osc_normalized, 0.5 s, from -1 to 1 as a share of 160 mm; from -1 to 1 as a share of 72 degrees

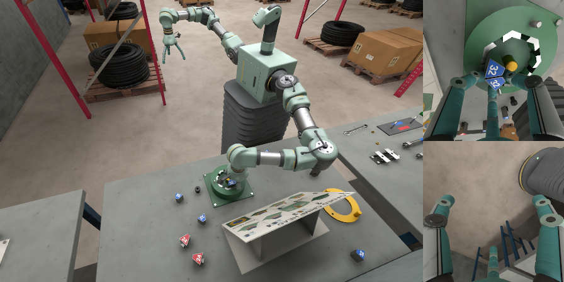R 385 -520 1153, 0 0 -100, 0 100 0, 142, tips 0 -82 147, 71 41 147, -71 41 147. L 388 395 930, -14 -14 -98, 62 -79 3, 26, tips 0 24 148, 15 -12 147, -15 -12 147. Base. Camera 694 776 1702, -29 -62 -73, -91 42 0

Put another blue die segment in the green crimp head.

[0.000, 0.000, 0.000, 0.000, 0.000, 0.000, -1.00, 0.000, 0.000, 0.000, 0.000, 0.000, 0.000, 0.000, 0.000, 0.000, 0.001, 0.002, 0.065, 0.000, 0.000, 0.000, 0.59, 0.000, 0.181, 0.085, 0.041, -0.120, 0.040, -0.044, -0.125, 0.040, 0.000, 0.000, 0.000]
